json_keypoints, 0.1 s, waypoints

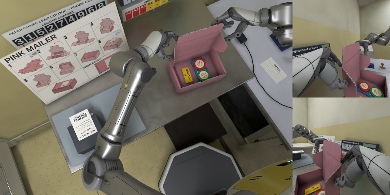R 608 -137 176, -4 67 -75, 75 51 41, 32, tips 13 17 134, 16 84 135, 7 47 80, -11 43 72. L 617 45 176, -10 -65 -75, -70 58 -41, 32, tips 13 -17 134, 16 -84 135, 7 -47 80, -11 -44 71. Base. Camera 260 298 975, 26 -10 -96, -37 -93 0
{"right": {"points": [613.2, -216.8, 265.6, 588.6, -150.3, 165.3, 628.1, -123.6, 187.0], "thumb": [13.1, 16.9, 133.9], "index": [16.0, 83.6, 135.3], "middle": [6.5, 47.2, 80.2], "ring": [-10.6, 43.5, 71.5]}, "left": {"points": [629.9, 123.3, 266.3, 599.1, 60.2, 165.6, 635.6, 30.1, 186.7], "thumb": [13.1, -17.3, 134.3], "index": [16.4, -83.7, 135.5], "middle": [6.8, -46.9, 79.9], "ring": [-10.5, -43.6, 71.3]}, "base": [0.0, 0.0, 0.000]}

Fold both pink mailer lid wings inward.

{"right": {"points": [619.0, -212.1, 265.7, 589.1, -148.5, 165.2, 626.1, -120.1, 184.9], "thumb": [13.2, 18.6, 134.4], "index": [16.6, 83.9, 135.3], "middle": [6.5, 47.3, 80.7], "ring": [-10.6, 43.5, 70.7]}, "left": {"points": [636.7, 117.7, 264.7, 600.3, 56.9, 164.6, 635.1, 25.2, 184.2], "thumb": [13.7, -19.0, 133.9], "index": [16.0, -83.5, 135.6], "middle": [6.8, -47.0, 79.5], "ring": [-10.5, -43.6, 71.4]}, "base": [-0.1, -0.1, -0.001]}
